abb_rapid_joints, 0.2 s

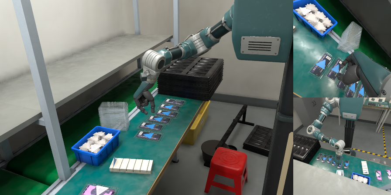R joints 51 24 -78 104 39 -88 70, 436 36 90, -35 -3 -93, 93 8 -36, 8, tips 15 31 124, 16 63 125, 7 43 74, -10 40 66, -22 39 59. Torso joints 754. Base. Camera 9 900 598, 41 -81 -42, -90 -42 -6
MoveAbsJ [50.6,23.9,-77.9,103.9,38.7,-87.7,70.1], vmax, fine, tool0;
g_MoveTo 7.8;
Set_thumb [15.3,30.6,124.0];
Set_index [15.8,63.4,125.3];
Set_middle [6.6,43.3,73.7];
Set_ring [-9.8,40.4,65.9];
Set_little [-21.7,39.3,59.5];
Set_torso [753.7];
Set_base [0.0,0.0,0.0];

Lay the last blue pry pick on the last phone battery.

MoveAbsJ [51.4,16.2,-81.1,100.8,33.6,-87.5,73.3], vmax, fine, tool0;
Set_thumb [15.3,30.4,124.0];
Set_index [15.6,62.4,125.3];
Set_middle [6.6,42.8,73.2];
Set_ring [-9.8,40.4,65.6];
Set_little [-21.2,39.2,59.2];
